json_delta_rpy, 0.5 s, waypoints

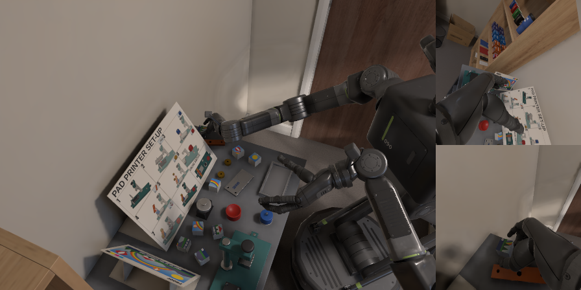R 568 -488 839, 58 -34 -73, -51 -86 0, 33, tips 15 14 124, 15 80 125, 6 44 75, -10 41 66, -21 39 60. L 513 48 1198, 65 -72 -23, -65 -69 32, 96, tips 15 12 123, 21 -106 124, 4 -106 125, -13 -107 122, -28 -104 102. Base. Camera 753 460 1903, -16 -61 -77, -96 28 -3

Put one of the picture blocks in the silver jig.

{"right": {"position": {"x": 1.7, "y": -1.3, "z": -5.0}, "rotation": {"roll": 0.0, "pitch": -0.1, "yaw": 0.1}, "grip": 0.28, "thumb": {"thumb_x": 0.0, "thumb_y": 5.0, "thumb_z": 0.0}, "index": {"index_x": 0.0, "index_y": -5.0, "index_z": 0.0}, "middle": {"middle_x": 0.0, "middle_y": 0.0, "middle_z": 0.1}, "ring": {"ring_x": 0.0, "ring_y": -0.4, "ring_z": 0.6}, "little": {"little_x": 0.8, "little_y": 0.1, "little_z": -0.7}}, "left": {"position": {"x": -0.3, "y": 0.2, "z": 0.1}, "rotation": {"roll": -0.1, "pitch": -0.1, "yaw": 0.0}}, "base": {"forward": 0.1, "left": 0.0, "turn_left": 0.0}}
